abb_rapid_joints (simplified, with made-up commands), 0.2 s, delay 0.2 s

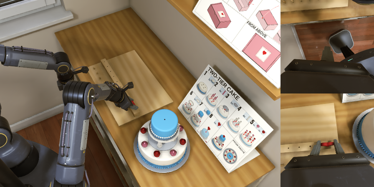R joints -38 64 -25 85 -52 29 95, 613 -58 69, 52 -25 -82, -44 -90 0, 44. L joints -19 20 0 109 -22 60 -2, 402 130 212, 1 0 -100, -57 -82 0, 0. Torso joints 588. Base. Camera -48 -605 1238, 49 37 -78, 59 -81 -1
T_ROB_R: MoveAbsJ [-38.3,63.9,-24.8,84.8,-52.0,29.4,95.3], v10, fine, tool0;
T_ROB_R: g_MoveTo 43.7;
T_ROB_L: MoveAbsJ [-19.3,19.9,0.3,108.7,-22.0,59.8,-2.4], v10, fine, tool0;
T_ROB_L: g_MoveTo 0.0;
Set_torso [588.1];
Set_base [0.0,0.0,0.0];

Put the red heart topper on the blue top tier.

T_ROB_R: MoveAbsJ [-38.2,63.5,-24.4,84.7,-51.7,30.1,94.7], v10, fine, tool0;
T_ROB_R: g_MoveTo 37.8;
T_ROB_L: g_MoveTo 0.2;
Set_base [0.1,0.0,0.0];
